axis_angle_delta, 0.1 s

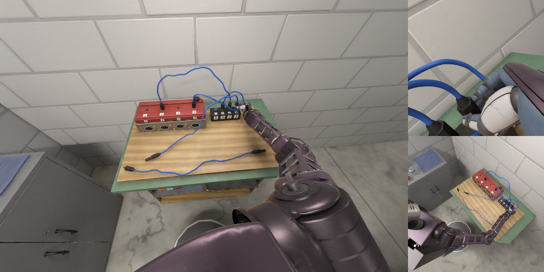R 611 -491 114, 88 28 -38, 27 -96 -7, 14, tips 11 25 104, 15 51 105, 5 51 106, -9 37 47, -18 35 43. Base. Head -25 52. Camera 112 -33 646, 56 -26 -79, -43 -90 0

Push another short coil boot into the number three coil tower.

position: 0.2 0.3 -1.4; rotation: 0.32 0.95 0.05 1.2; gripper: 0.0; thumb: 0.5 3.6 -1.8; index: 0.2 -1.8 -0.8; middle: -0.1 -2.1 -1.1; ring: 0.0 0.0 0.0; little: 0.0 0.0 0.0
base: 0.0 0.0 0.0
